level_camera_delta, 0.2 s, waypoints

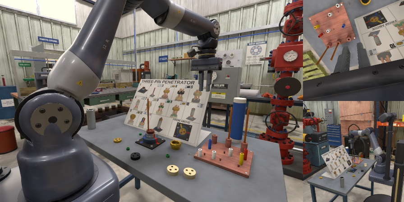R 222 55 587, 0 100 0, -73 0 69, 18. Base. Camera 319, 0 18 98, 100 1 0

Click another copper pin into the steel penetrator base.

R550514490500500499500 B500500500
